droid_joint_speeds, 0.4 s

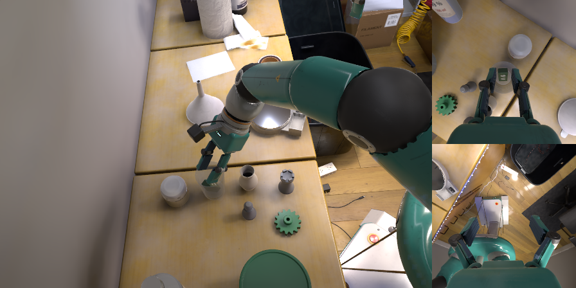R joints -10 28 79 -20 78 16, 525 -197 224, 0 0 -100, 0 -100 0, 96. L joints -1 39 92 -67 63 117, 569 345 100, 14 57 -81, 97 -24 0, 31. Torso joints 538. Camera 244 546 735, 47 -34 -82, -72 -68 -13

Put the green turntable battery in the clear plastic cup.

[0.00, 0.00, 0.00, 0.00, 0.00, 0.00, 0.00, -0.27, -0.20, -0.09, 0.23, 0.32, -0.18, 0.37, 0.000]
